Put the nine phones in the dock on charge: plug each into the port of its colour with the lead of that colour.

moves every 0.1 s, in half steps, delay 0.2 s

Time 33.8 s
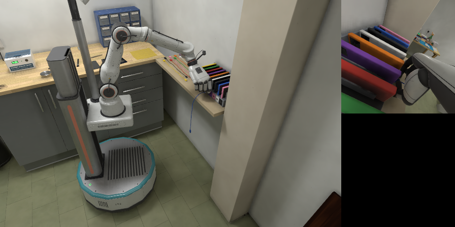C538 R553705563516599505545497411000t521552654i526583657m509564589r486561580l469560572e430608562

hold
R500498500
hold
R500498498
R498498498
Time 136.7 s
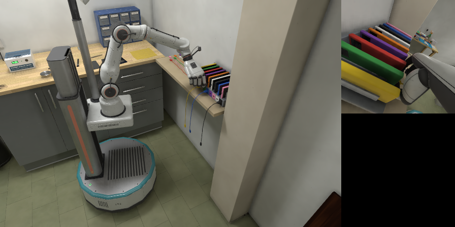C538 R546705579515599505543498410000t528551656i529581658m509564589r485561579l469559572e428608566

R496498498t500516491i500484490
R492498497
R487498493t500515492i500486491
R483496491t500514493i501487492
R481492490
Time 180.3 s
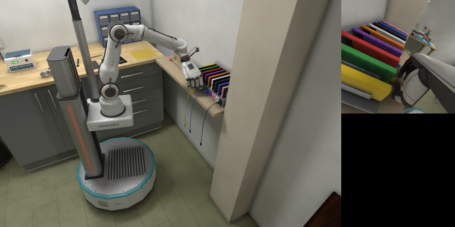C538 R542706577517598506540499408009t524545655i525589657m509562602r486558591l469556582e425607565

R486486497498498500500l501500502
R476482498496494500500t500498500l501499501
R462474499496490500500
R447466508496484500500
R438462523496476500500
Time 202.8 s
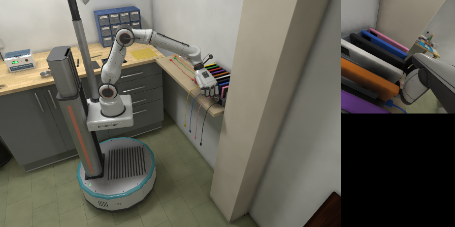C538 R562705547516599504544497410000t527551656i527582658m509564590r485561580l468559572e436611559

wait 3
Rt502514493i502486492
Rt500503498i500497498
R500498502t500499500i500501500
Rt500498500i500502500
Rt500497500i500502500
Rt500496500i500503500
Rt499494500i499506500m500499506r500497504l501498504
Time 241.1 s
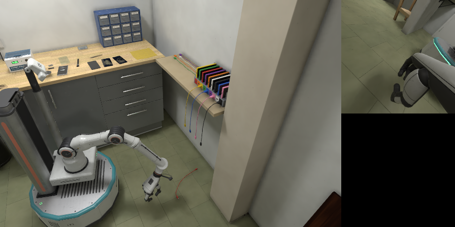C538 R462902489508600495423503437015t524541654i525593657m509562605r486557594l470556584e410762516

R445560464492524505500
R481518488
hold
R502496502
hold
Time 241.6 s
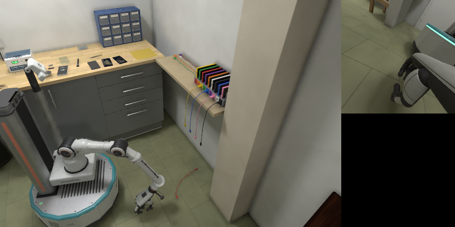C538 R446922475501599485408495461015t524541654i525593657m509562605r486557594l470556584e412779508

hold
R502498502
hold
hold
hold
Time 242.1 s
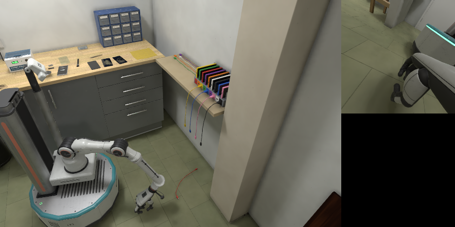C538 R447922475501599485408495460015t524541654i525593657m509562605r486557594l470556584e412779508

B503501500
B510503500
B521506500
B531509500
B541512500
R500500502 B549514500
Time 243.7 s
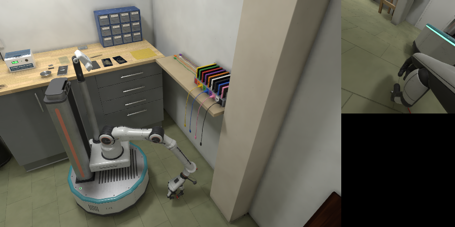C538 R510922507501599485408495460015t524541654i525593657m509562605r486557594l470556584e473779538

B523506500
B512503500
hold
hold
hold
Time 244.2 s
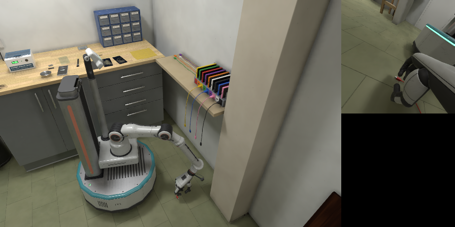C538 R522922513501599485408494460015t524541654i525593657m509562605r486557594l470556584e488779545

hold
R496504500i499500500
R490510501
R482516501t500499500
R480522500
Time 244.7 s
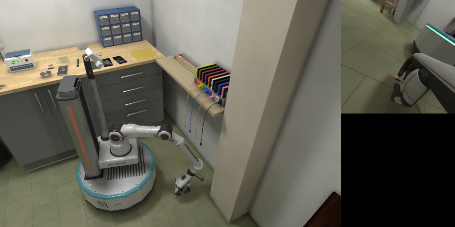C538 R521923513501599485408495460015t524541654i524593657m509562605r486557594l470556584e487780545

R478524500
R476524500
R476524502
R478524502
R482518501
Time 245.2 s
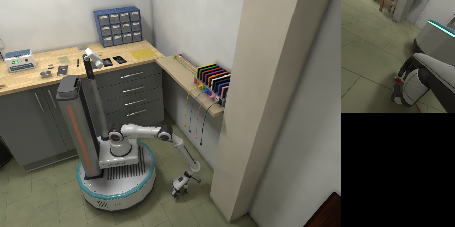C538 R516929513501599485408495460016t524540654i524593657m509562605r486557594l470556584e488782545

R488510499
R494504498
hold
hold
hold
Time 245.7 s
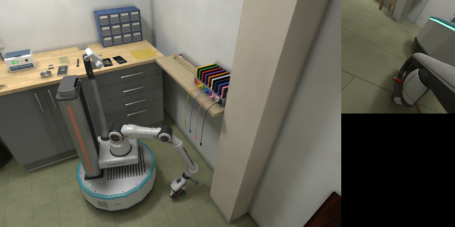C538 R512933513501599485408495460016t524540654i524593657m509562605r486557594l470556584e488784545

hold
hold
R498498500
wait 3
R498502500
R496506500
R494508500
R492508501
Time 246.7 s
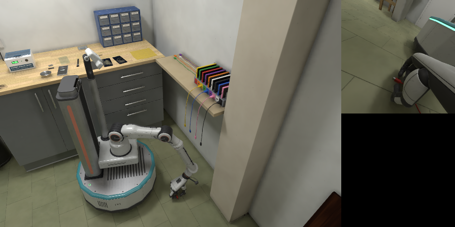C538 R512933513501599485408495460016t524540654i524593657m509562605r486557594l470556584e488784545

R492506501
R492506501
R494508500
R494508500
R494508500
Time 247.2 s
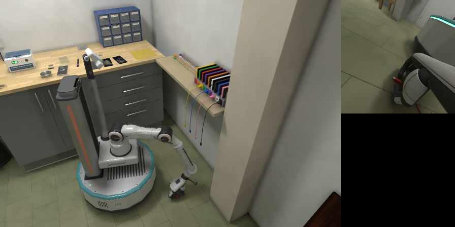C538 R510936513501599485408495460016t524540654i524593657m509562605r486557594l470556584e488785545

R500498500
hold
Rt500501501
hold
hold
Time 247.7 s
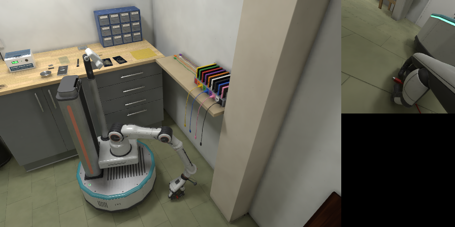C538 R510936513501599485408495460016t524540654i524593657m509562605r486557594l470556584e488785545

hold
R500498498498500500500t500504500i500496500
Ri501496500
Rt500504500i501496500
Ri501495500
Rt500502500
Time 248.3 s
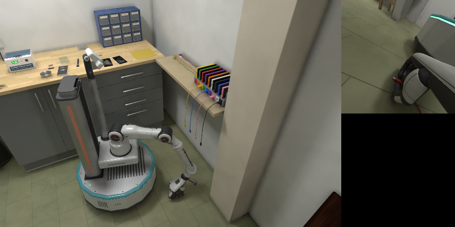C538 R510936513501599484408495460011t524544655i525591657m509562605r486557594l470556584e488786545

Rt500502500i500496500
Rt500503500i500495500
Rt500503500
Rt500503500i500495500
Rt500504500i501495500
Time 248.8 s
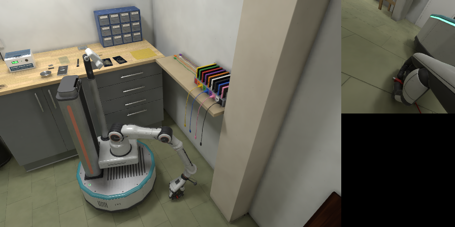C538 R510936513501599484408495460005t524547655i525585657m509562605r486557594l470556584e488786545

Ri501495500
Rt500504499i501495499
Rt500504499i500495499
Rt501504498i501495497m500500499r500500499l500500499
Rt502509495i502490494m500500495r500500496l500500496
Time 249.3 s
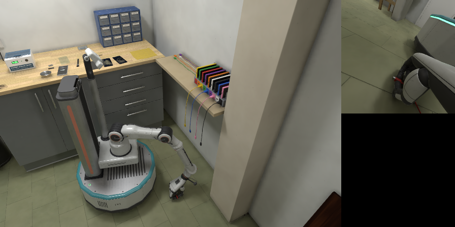C538 R510936513501599484408495460000t524552655i526579658m509562605r486557594l470556584e488786545

R500496500t502514493i503486491l501500496
R500494500t502513493m500500495r500500496l501501496
R500490500t502514494i502486493m500500496r500500496l501501496
R500484502m500500496r500500496
R500480502m500500496r500501496l500501497
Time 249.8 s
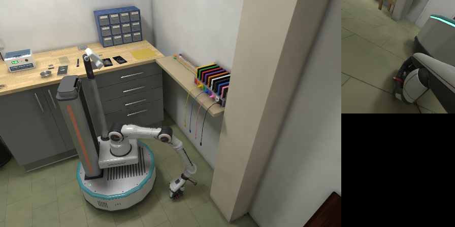C538 R510936513501599484408495460000t524553654i528577656m509562599r486557589l470557580e488785545

R500484500i500486492m500500496r500501496l500501497
R500490498m500500496r500501496l500501497
Rt503514493m500500496r499501496l500501497
R500498500m500501496l500501497
hold
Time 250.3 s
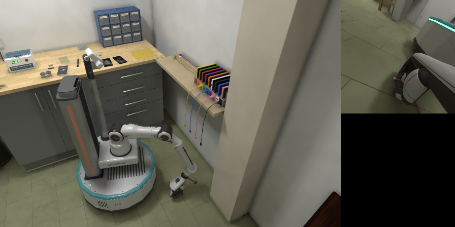C538 R510932513501599484408495460000t524553655i526577657m509562593r486558583l470558575e488782545

Rm500502498r500502499
hold
R500494500
R500488500r499502499
R500476500500498500500
R496466498500494500500
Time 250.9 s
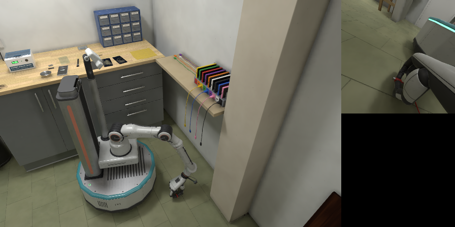C538 R510931513501599484408495460000t524553655i526577657m509564589r486560580l469559572e488781545

R492448497500486500500
R486436497500478500500
R481424493498470500500
R473418492498462500500
R471414492498456500500
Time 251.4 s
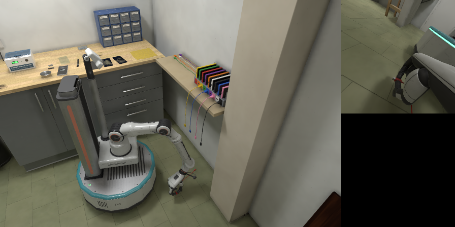C538 R507919512504599485415495448000t524553655i526577657m509564589r485561580l469559572e486768546

R471408492498452500500
R475404494498454500500
R480400496498454500500
R484396497498456500500
R486392501498456500500
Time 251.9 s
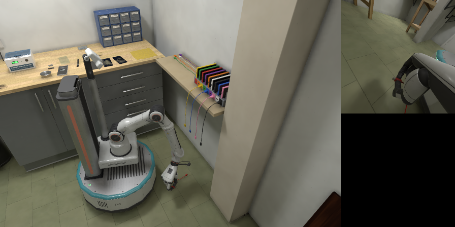C538 R501895510511599488444496417000t524553655i526577657m509564589r485561580l469559572e475740549

R488392503496458500500
R490396503496460500500
R492412501498466500500
R494428500498472500500
R496452500498482500500
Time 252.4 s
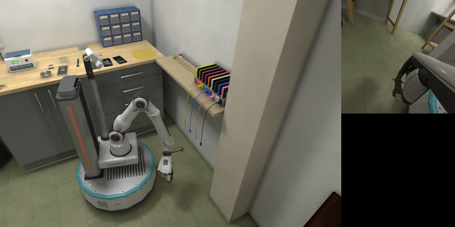C538 R497866511515599492481495402000t524553655i526577657m509564589r485561580l469559572e450714551

R498470500500490500500
R500486500
hold
hold
hold
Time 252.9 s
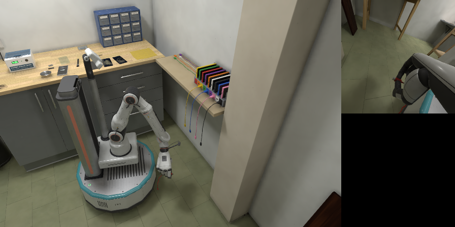C538 R496857511516599493493494400000t524553655i526577657m509564589r485561580l469559572e435706551

hold
R500496500
R500490500e500490500
R500482500e502482500
R500476500e502474500
R498470500e502470500
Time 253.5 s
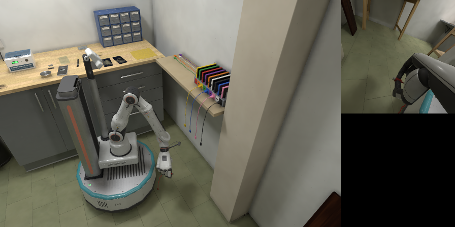C538 R496856511516599493493494400000t524553655i526577657m509564589r485561580l469559572e435705551

R498462500e500462500
R500456500e500458500
R500452500e496456500
R500446500e490454501
R500450500e492456501
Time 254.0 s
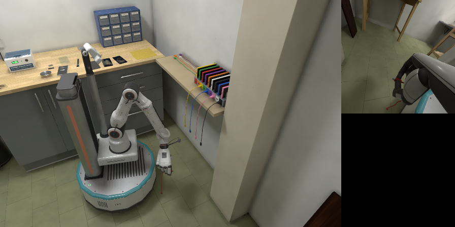C538 R496847511516599493493494400000t524553655i526577657m509564589r485561580l469559572e435696551

R500458500e500460500
R500458498e500458500
R500458498e500458500
R498460500e502460500
R498460500e502460500
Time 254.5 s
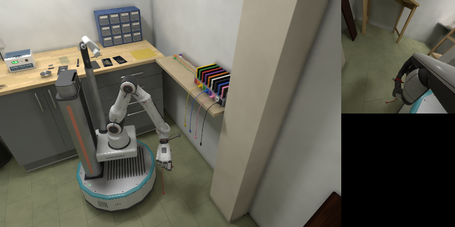C538 R496835511516599493493494400000t524553655i526577657m509564589r485561580l469559572e434684551

R500458500e500458500
R500458500e500458500
R500456500e500458500
R500458500e502458500
R500456500e500458500
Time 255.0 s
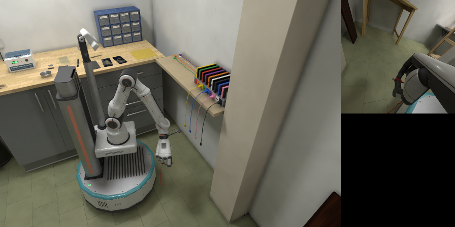C538 R496823511516599493493494400000t524553655i526577657m509564589r485561580l469559572e434673551

R498458500e500458500
R498458500e502458500
R500456500e500458500
R500458500e500458500
R500458500e502458500
